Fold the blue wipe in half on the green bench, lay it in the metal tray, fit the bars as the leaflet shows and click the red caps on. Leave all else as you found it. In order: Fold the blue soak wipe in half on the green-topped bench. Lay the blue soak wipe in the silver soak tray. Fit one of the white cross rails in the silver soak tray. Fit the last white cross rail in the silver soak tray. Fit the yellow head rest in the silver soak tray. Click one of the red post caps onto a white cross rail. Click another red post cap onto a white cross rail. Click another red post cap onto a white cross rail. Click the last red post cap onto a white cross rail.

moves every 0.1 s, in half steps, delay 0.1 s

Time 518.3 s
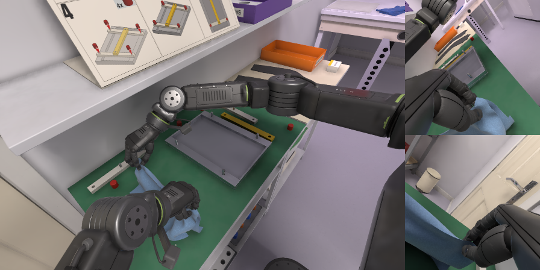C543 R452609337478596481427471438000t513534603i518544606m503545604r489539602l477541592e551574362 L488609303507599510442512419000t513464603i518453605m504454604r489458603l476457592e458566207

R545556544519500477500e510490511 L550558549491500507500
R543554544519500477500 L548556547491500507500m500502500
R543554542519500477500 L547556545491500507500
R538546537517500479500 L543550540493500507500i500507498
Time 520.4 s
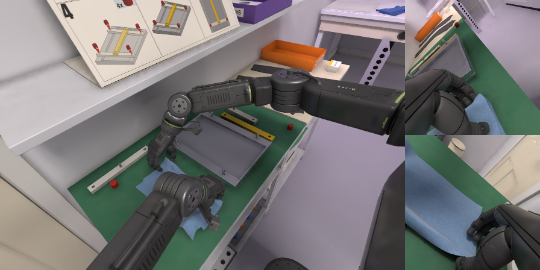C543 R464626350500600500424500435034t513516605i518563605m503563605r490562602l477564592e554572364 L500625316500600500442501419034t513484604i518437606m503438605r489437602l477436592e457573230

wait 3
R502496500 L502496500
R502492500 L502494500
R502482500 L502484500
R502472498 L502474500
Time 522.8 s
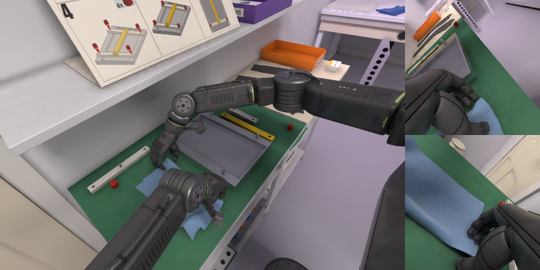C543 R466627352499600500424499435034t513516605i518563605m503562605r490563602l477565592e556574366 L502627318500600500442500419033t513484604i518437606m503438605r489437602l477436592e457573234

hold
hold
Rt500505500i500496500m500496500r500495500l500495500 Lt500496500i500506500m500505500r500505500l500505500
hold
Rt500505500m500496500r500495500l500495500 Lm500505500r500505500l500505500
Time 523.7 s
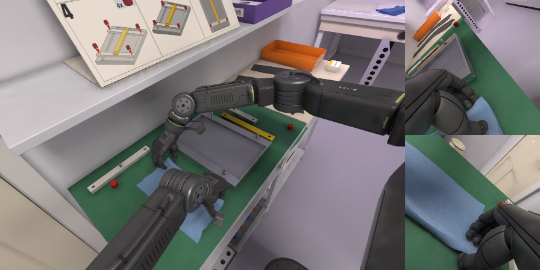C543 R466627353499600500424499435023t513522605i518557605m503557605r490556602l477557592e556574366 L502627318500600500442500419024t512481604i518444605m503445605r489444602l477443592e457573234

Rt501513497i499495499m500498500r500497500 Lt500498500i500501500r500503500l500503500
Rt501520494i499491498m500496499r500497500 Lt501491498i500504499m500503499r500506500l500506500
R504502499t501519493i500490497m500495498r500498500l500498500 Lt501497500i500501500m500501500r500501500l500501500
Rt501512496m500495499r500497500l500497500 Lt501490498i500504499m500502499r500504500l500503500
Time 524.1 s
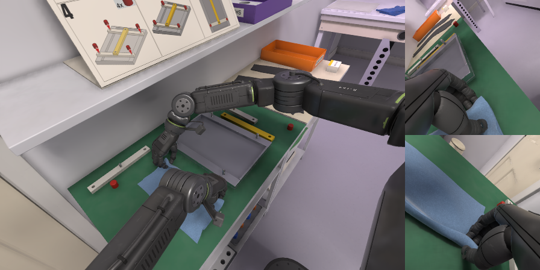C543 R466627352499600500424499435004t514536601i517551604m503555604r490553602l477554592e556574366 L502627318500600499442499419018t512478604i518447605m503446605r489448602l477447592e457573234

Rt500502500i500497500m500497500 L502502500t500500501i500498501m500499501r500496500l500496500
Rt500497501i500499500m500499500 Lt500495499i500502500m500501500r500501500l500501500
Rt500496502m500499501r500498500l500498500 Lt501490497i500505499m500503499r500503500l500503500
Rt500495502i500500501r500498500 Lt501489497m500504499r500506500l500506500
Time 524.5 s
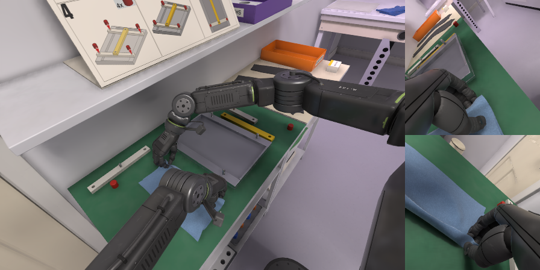C543 R466627352499600500424499435002t514537601i517550604m503553604r490550602l476552592e556574366 L502627318500600499442500419015t513474604i518448605m503447605r489447602l477446592e457573234

Rt499495502i500501501m500500501 Lt501494498i500503499
Rl500499500 Lt500500501
R502500500t500503499i500498499m500498499r500499500l500499500 Lt500498500i500502500m500502500r500502500l500502500
R502496500t501508498i500496499m500497500 L502498500t500497500
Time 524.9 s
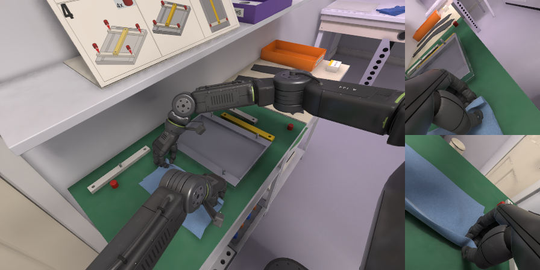C543 R466627352499600500424499435007t513532603i518550605m503552605r490548602l476550592e556574366 L502627318500600499442500419003t513467602i518452604m503450604r489453602l477451592e457573233

R502494500 Lt500496499i500503500m500502500
Rr500499500 L502498500t500495499i500504499m500502500r500502500l500502500
Rt500505498i500497499m500497499r500498500l501498500 Lm500502500
Ri500496499 L502498500t501495499i500504499m500502500r500502500l500502500
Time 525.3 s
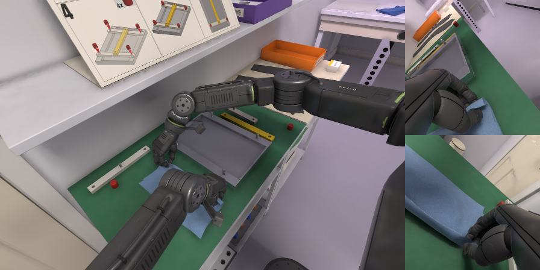C543 R466626353499600500424500435000t514537602i518549605m503550605r490547602l476549592e556574366 L502627318500600499442500419000t513466603i518453605m503453604r489455603l476453592e457573233

Lt501494498i499505498m500502499r500502500l501502500
R502496500l500499500 L502498500
R502488500 L502490500m500502500
R502476500 L502478500i500505499l500501500
R502468500 L502468500
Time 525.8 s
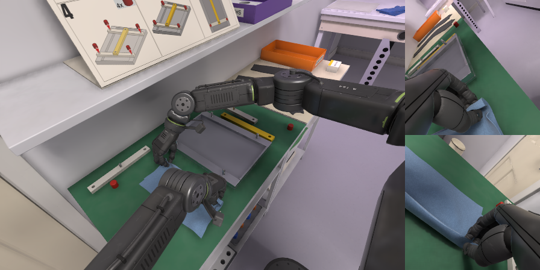C543 R466626353499600500424500435000t514537602i518549605m503549604r490546602l477547592e556573366 L502626318500600499442500419000t513465603i517453604m503454604r489457603l477455592e457573233

R504466499 L502466500t501494498r500501500
R504474497 L502474500i500505498m500502499l500501500
Lt501493498r500502500
hold
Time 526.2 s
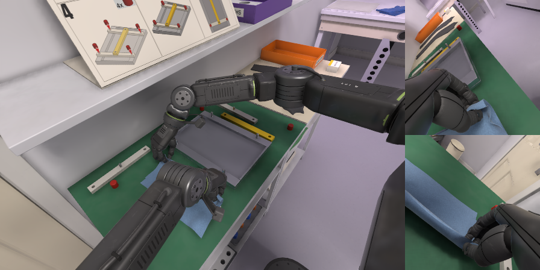C543 R466621353499600500424500435000t514537602i518549605m503549604r490546602l477547592e556571367 L502621318500600500442500419000t513465603i518454605m503455604r489458603l477456592e457571233

hold
R502498500 L502498498i499506498
Ll500501500
R502496500 L502496498
R502486498495500505500 L500486498502500500500m500502499
R500472498490500512500 L497472496506500497500
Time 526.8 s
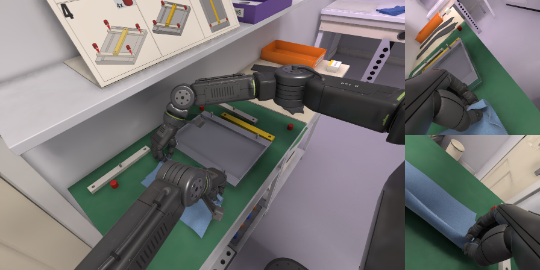C543 R466620353499600500424499435000t514537602i518549605m503549604r490546602l477547592e556571367 L502621318500600500442500419000t513465603i517453605m503455604r489459603l477457592e457570233

R497450496481500523500 L495450493511500494500
R495432497475500532500 L493432491515500490500
R495420495468500539500 L488418490518500487500
R495414495464500542500e535522517 L486412490520500487500
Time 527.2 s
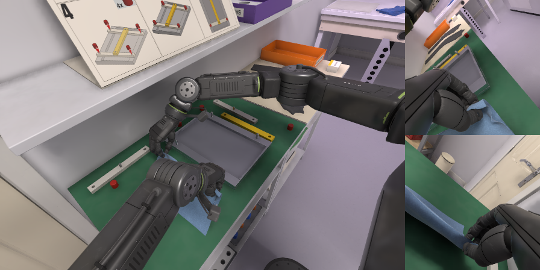C543 R465612352487598489425483436000t514537602i518549605m503549604r490546602l477547592e560572369 L501612317504600506442507419000t513465603i517453605m503455604r489459603l477457592e456569229

R493412495462500542500 L486408488520500487500
R493412495462500542500 L486408488520500487500
R493414497464500542500 L486410488518500485500e500480460
R495422495468500539500 L488420490518500487500
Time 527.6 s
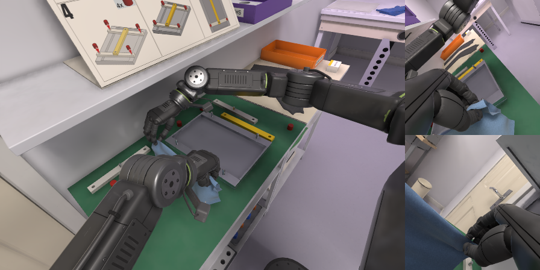C543 R463598350464588470433453443000t514537602i518549605m503549604r490546602l477547592e565576372 L499597316511598517443521420000t513465603i517453605m503455604r489459603l477458592e456566222

R495438495473500533500e505530493 L493436491515500490500
R497456496481500523500e501516494 L495454493509500493500
R499476496 L499474496
R500490498 L500490498502500498500
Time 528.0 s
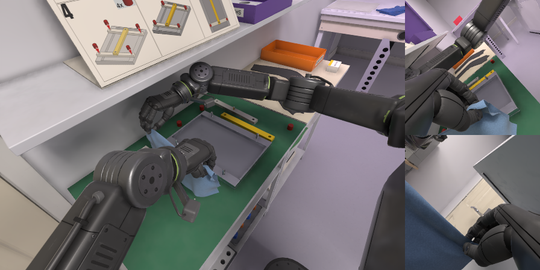C543 R461587349450576458442435451000t514537602i518549605m503548604r490546602l477547592e567580371 L497587315517595525445530422000t513465603i517453605m503455604r489459603l477458592e456563217

R500496500496500503500
R502498500
hold
hold
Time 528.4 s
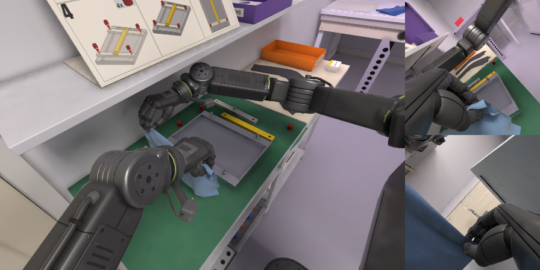C543 R461587349449574457443433452000t514537602i518549605m503548604r490546602l477547592e567581371 L497586315517595525445531422000t513465603i517453605m503455604r489459603l477458592e456562216

hold
hold
hold
B500498500
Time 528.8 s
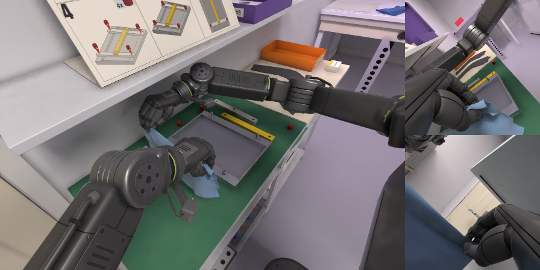C543 R461587349449574457443433452000t514537602i518549605m503548604r490546602l477547592e567581371 L497587315517595525445531422000t513465603i517453605m503455604r489459603l477458592e456562216

B500490500
B500477500
B500463500
B500451500
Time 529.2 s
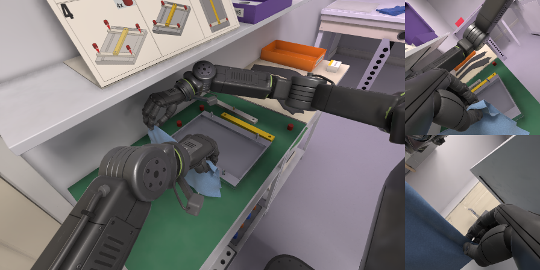C543 R464587353449575457443433452000t514537602i518549605m503548604r490546602l477547592e570581374 L500587319518595525445531423000t513465603i517453605m503455604r489459603l477458592e459562220

R507498505 B500443501
B500439501
B500440500
B499444500
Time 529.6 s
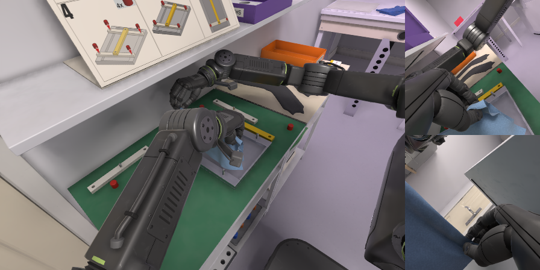C543 R481587372449574456444433452000t514537602i518549605m503548604r490546602l477547592e585581392 L517586338517595525445530422000t513465603i517453605m503455604r489459603l477458592e474562237

B499451500
L501498496 B500462500
B500476500
hold
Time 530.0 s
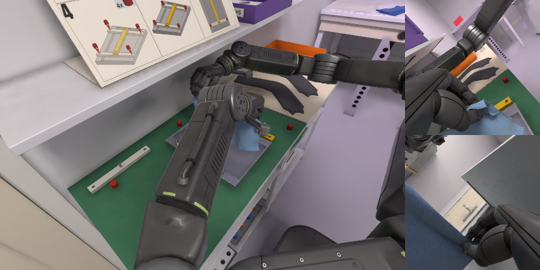C543 R494586387449574456444433452000t514537602i518549605m503548604r490546602l477547592e599581407 L530586353517595525445530422000t513465603i517453605m503455604r489459603l477458592e488562252

hold
hold
hold
R507498503500500500500
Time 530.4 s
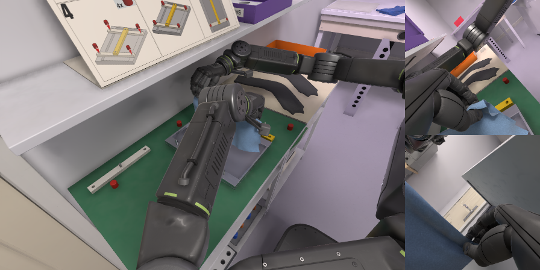C543 R494587386449574457443433452000t514537602i518549605m503548604r490546602l477547592e600581409 L530586352518595525445531422000t513465603i517453605m503455604r489459603l477458592e490562254

R505498503
hold
hold
hold
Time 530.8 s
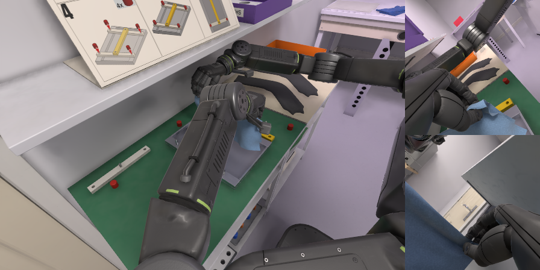C543 R494587387449574457443433452000t514537602i518549605m503548604r490546602l477547592e600581409 L530586353517595525445530422000t513465603i517453605m503455604r489459603l477458592e490562254

hold
hold
hold
R505498507 L507498509
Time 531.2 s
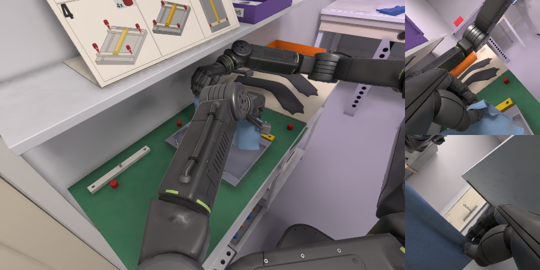C543 R494587387449574457443433452000t514537602i518549605m503548604r490546602l477547592e600581409 L530586353517595525445531422000t513465603i517453605m503455604r489459603l477458592e490562254

R511498521500498500500 L512500523
R519500542 L521500543500498500500
R525500559500496500500 L528500562500496500500
R528504566500496500500 L531502572500494500500
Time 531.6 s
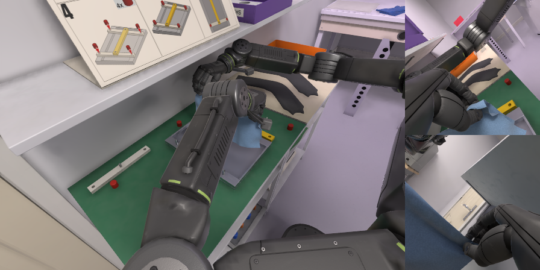C543 R496587391450574456444433451000t514537602i518549605m503548604r490546602l477547592e601581409 L532587357518595525445530422000t513465603i517453605m503455604r489459603l477458592e489562258

R526508563502494498500 L529508568
R512522541507496493500 L517522546496496503500
R498536516512498488500 L503538520493498505500
R486548490516500483500 L491550495489498508500e501506508
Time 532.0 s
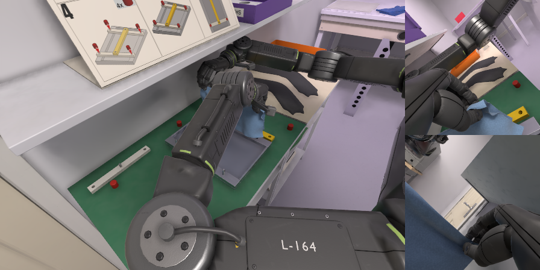C543 R499589401452576456444435449000t514537602i518549605m503548604r490546602l477547592e600580409 L536589367517596524447529420000t513465603i517453605m503455604r489459603l477458592e489562269

R478556475517500481500 L483558480489500510500e498506490
R472560466519500481500e465488483 L475562469487500510500
R468564460519500479500 L472566464487500510500
R465562459519500479500 L468566462485500510500
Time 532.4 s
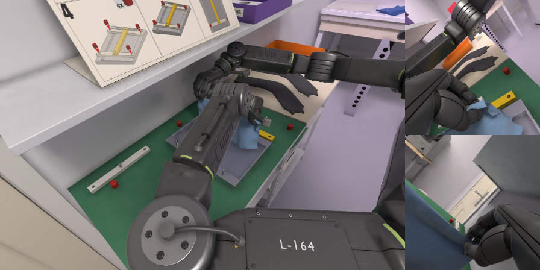C543 R495599397461584464438446443000t514537602i518549605m503548604r490546602l477547592e596579407 L532599364512598517446521419000t513465603i517453605m503455604r489459603l477458592e489563269

R465564455519500479500 L467568458485500510500
R465562455519500481500 L465564459487500508500
R462558453520500483500 L465560457487500508500
R462554453518500483500 L465556459487500508500
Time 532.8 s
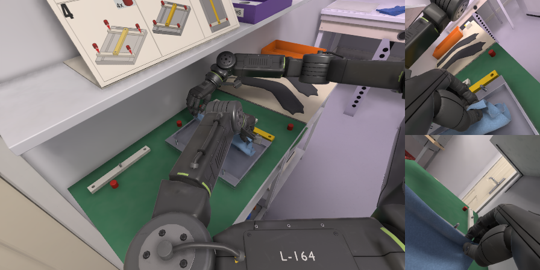C543 R489610391471592473432460438000t514537602i518549605m503548604r490546602l477547592e589578402 L526610358507599510445512417000t513465603i517453605m503455604r489459603l477458592e489566264

R462550453516500483500 L467554458487500508500
R465548455516500485500 L467550458489500508500
R467544458514502488500 L470544460491500507500
R474534465513502490500 L475534467493500505500
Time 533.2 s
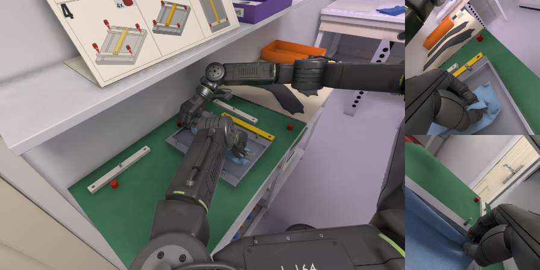C543 R483619384480596481429473435000t514537602i518549605m503548604r490546602l477547592e579577394 L520619351503600503445504417000t513465603i517453605m503455604r489459603l477458592e490568259

R482522474509500493500 L482524476495500505500
R492510485505500495500 L492514487
hold
hold
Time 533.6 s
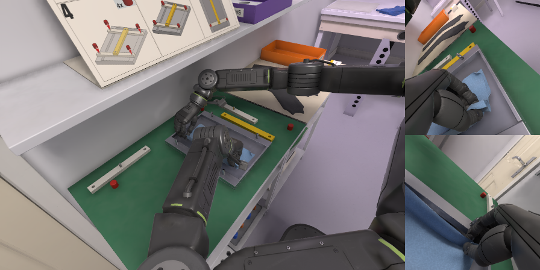C543 R479623380485598485428479434000t514537602i518549605m503548604r490546602l477547592e573576386 L517623347500600501445501417000t513465603i517453605m503455604r489459603l477458592e490569256

hold
hold
R509492503499500504500 L505492505
R514482510495500507500 L510482511
